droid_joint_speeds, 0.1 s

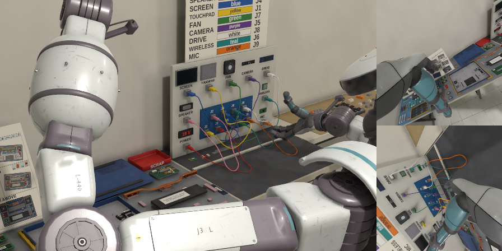R joints 43 57 -7 108 47 -33 168, 833 -454 200, 85 43 29, 43 -27 -86, 119, tips 22 -45 130, 30 160 130, 5 160 132. L joints 129 77 -55 110 86 -98 30, 609 460 482, 0 0 -100, -100 0 0, 119, tips 21 14 152, 30 -130 154, 6 -130 154. Torso joints 379. Base. Camera -397 959 887, 72 -58 -38, -63 -78 1

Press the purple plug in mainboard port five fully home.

[0.04, -0.62, 0.38, -0.21, 0.40, -0.06, -0.33, 0.00, 0.000, 0.000, 0.000, 0.000, 0.000, 0.000, 0.000, 0.000, 0.000, -0.01, 0.00, -0.01, 0.00, 0.00, 0.01, 0.00, 0.00, 0.000, 0.000, 0.000, 0.000, 0.000, 0.000, 0.000, 0.000, 0.000, 0.004, 0.000, 0.000, 0.00]
